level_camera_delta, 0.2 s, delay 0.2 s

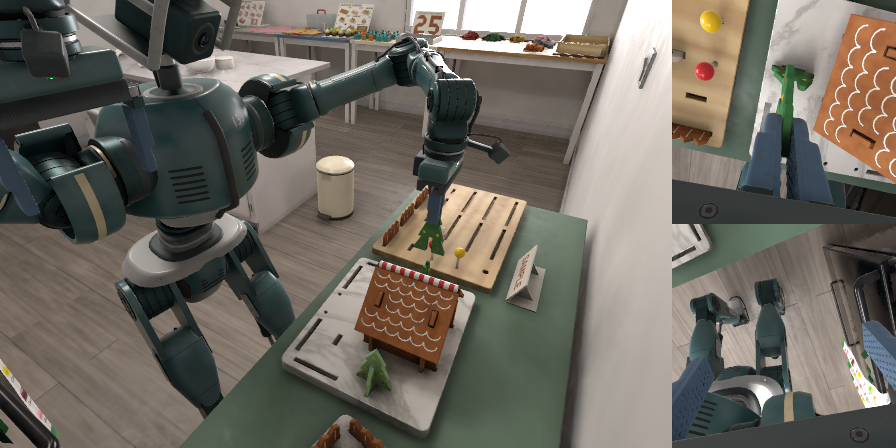R -259 180 363, 0 100 0, -64 0 -77, 110. L 175 377 594, 0 100 1, -49 1 -87, 6. Base. Camera 573, -1 55 83, 100 1 0

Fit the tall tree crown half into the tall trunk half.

R500500500500500500500 L496517489499499500494 B500500500
